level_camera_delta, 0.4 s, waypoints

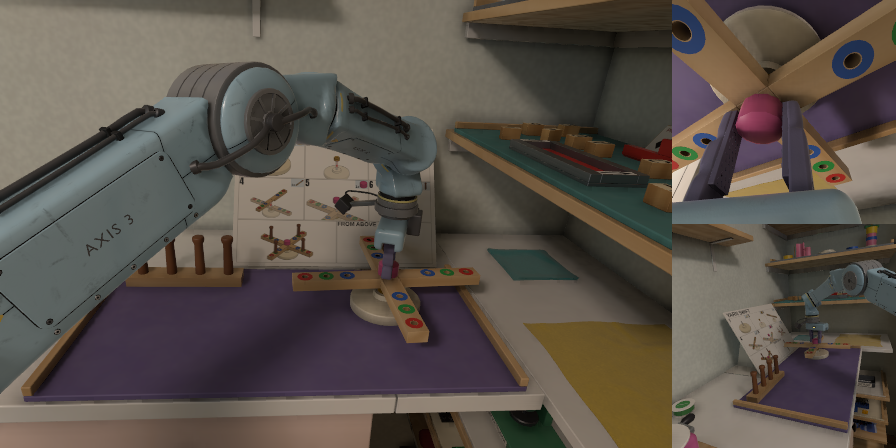R 109 331 660, -1 100 1, 23 0 97, 33. Camera 418, 2 38 93, 100 -5 0

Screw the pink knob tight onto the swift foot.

R505500499500540501494
